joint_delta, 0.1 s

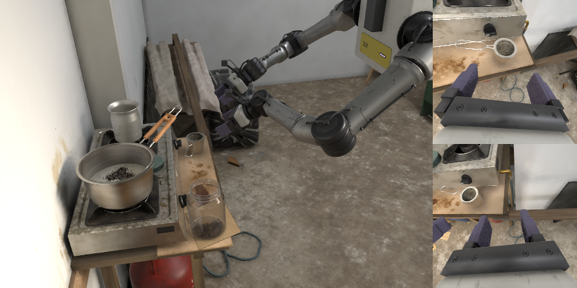R joints 34 49 -54 110 11 -51 -124, 579 -251 147, 83 13 -54, 15 -99 0, 56. L joints 54 15 -81 90 5 -56 -114, 599 -54 126, 77 -33 -54, -39 -92 0, 94. Torso joints 382. Base. Camera 781 1258 823, -10 -86 -51, -99 14 -5

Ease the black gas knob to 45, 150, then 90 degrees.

R500500500500500499500500 L502500501501502498499500 B500500500
